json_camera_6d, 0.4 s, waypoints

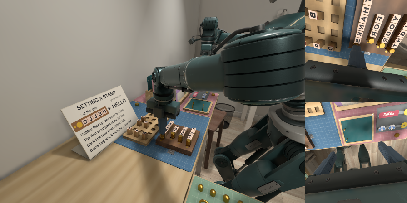R 275 -179 786, 1 91 40, 38 -38 84, 110. L 37 109 558, 1 91 41, 88 19 -43, 0. Base. Camera 387, -1 -91 -40
{"right": {"position": [0.275, -0.179, 0.786], "rotation": [-0.924, -0.150, 0.353, 0.383, -0.376, 0.844], "gripper": 0.110}, "left": {"position": [0.037, 0.109, 0.558], "rotation": [0.470, -0.362, 0.805, 0.882, 0.186, -0.432], "gripper": 0.000}, "base": [0.000, 0.000, 0.000]}

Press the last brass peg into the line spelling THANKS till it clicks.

{"right": {"position": [0.275, -0.179, 0.786], "rotation": [-0.924, -0.148, 0.354, 0.383, -0.376, 0.844], "gripper": 0.110}, "left": {"position": [0.037, 0.118, 0.562], "rotation": [0.479, -0.356, 0.803, 0.878, 0.186, -0.441], "gripper": 0.000}, "base": [0.000, 0.000, 0.000]}
